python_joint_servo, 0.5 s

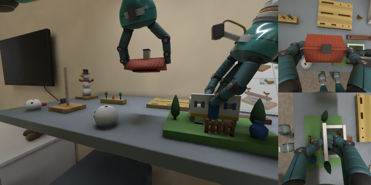R joints 82 63 -29 129 84 -87 84, 456 -90 81, 21 44 -88, 98 -14 16, 3, tips 0 -10 145, 12 11 146, -12 9 146. L joints 125 63 -63 121 -97 91 -11, 511 74 176, 47 -11 -87, -13 -99 5, 102, tips 0 61 146, 12 -58 147, -12 -58 146. Torso joints 338. Base. Camera 180 20 122, 97 22 -11, 22 -98 0
right.servo_j([1.432, 1.095, -0.511, 2.246, 1.474, -1.523, 1.460])
right.gripper.move(0.003)
right.move_thumb(0.000, -0.010, 0.145)
right.move_index(0.012, 0.011, 0.146)
right.move_middle(-0.012, 0.009, 0.146)
left.servo_j([2.183, 1.099, -1.101, 2.104, -1.695, 1.590, -0.186])
left.gripper.move(0.102)
left.move_thumb(0.000, 0.061, 0.146)
left.move_index(0.012, -0.058, 0.147)
left.move_middle(-0.012, -0.058, 0.146)
torso.move(0.338)
base.move(0.000, 0.000, 0.000)

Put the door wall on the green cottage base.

right.servo_j([1.418, 1.093, -0.515, 2.242, 1.474, -1.517, 1.465])
right.gripper.move(0.000)
right.move_thumb(0.000, 0.014, 0.131)
right.move_index(0.012, -0.010, 0.137)
right.move_middle(-0.012, -0.010, 0.137)
left.servo_j([2.184, 1.100, -1.099, 2.105, -1.693, 1.592, -0.185])
left.gripper.move(0.087)
left.move_thumb(0.000, 0.030, 0.146)
left.move_index(0.012, -0.033, 0.147)
left.move_middle(-0.012, -0.035, 0.147)
